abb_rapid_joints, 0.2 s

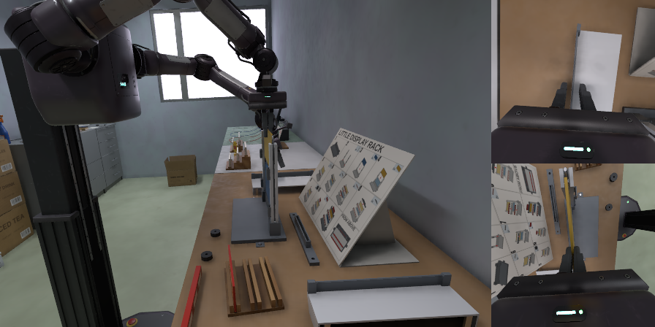R joints 119 -6 -129 73 -65 38 75, 539 -2 282, -1 -11 -99, -100 0 1, 3. L joints 90 41 -124 73 -42 -1 -55, 628 312 95, 32 0 -95, 0 -100 0, 24. Torso joints 866. Base. Camera 453 -821 416, 2 96 -26, 100 -3 -5
T_ROB_R: MoveAbsJ [118.7,-5.8,-129.0,72.7,-64.9,37.9,75.2], vmax, fine, tool0;
T_ROB_R: g_MoveTo 3.0;
T_ROB_L: MoveAbsJ [90.2,41.2,-123.9,72.8,-41.6,-1.4,-54.7], vmax, fine, tool0;
T_ROB_L: g_MoveTo 23.6;
Set_torso [865.5];
Set_base [0.0,0.0,0.0];

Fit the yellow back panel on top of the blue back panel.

T_ROB_R: MoveAbsJ [116.3,-5.7,-128.7,72.4,-64.7,35.6,75.3], vmax, fine, tool0;
T_ROB_R: g_MoveTo 0.0;
T_ROB_L: MoveAbsJ [90.4,41.4,-123.9,73.1,-41.7,-1.5,-54.7], vmax, fine, tool0;
Set_torso [864.6];
Set_base [-0.1,-0.1,0.0];
